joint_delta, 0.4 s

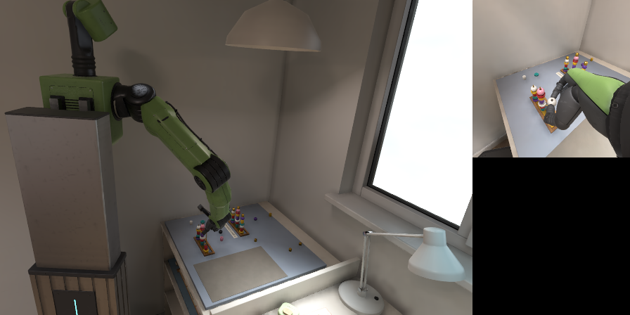R joints -52 47 88 12 85, 198 -386 889, 20 48 -86, 91 -42 -2, 6, tips 17 31 107, 18 60 108, 7 44 66, -10 42 59. Torso joints 914. Base. Camera -880 -464 1624, 94 -3 -33, -1 -100 7

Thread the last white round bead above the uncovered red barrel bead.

R557419439482483496t500501499i501496499m500500500r500500500 B500500500
